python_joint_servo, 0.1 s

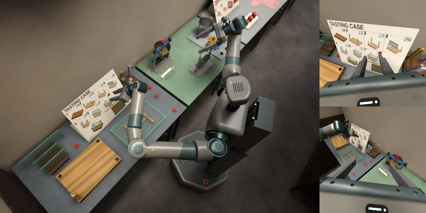R joints 125 79 -46 132 -60 96 51, 350 -334 434, 72 34 -60, 34 -93 -13, 128. L joints 92 25 -72 101 -129 96 70, 762 102 222, 71 5 -71, 6 -100 0, 45. Torso joints 617. Base. Camera 305 724 1437, 11 -47 -87, -94 -33 6
right.servo_j([2.181, 1.385, -0.806, 2.310, -1.056, 1.675, 0.898])
right.gripper.move(0.128)
left.servo_j([1.614, 0.440, -1.259, 1.754, -2.247, 1.676, 1.228])
left.gripper.move(0.045)
torso.move(0.617)
base.move(0.000, 0.000, 0.000)

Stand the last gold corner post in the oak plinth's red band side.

right.servo_j([2.174, 1.397, -0.807, 2.323, -1.056, 1.663, 0.895])
left.servo_j([1.619, 0.340, -1.274, 1.687, -2.236, 1.593, 1.163])
torso.move(0.621)
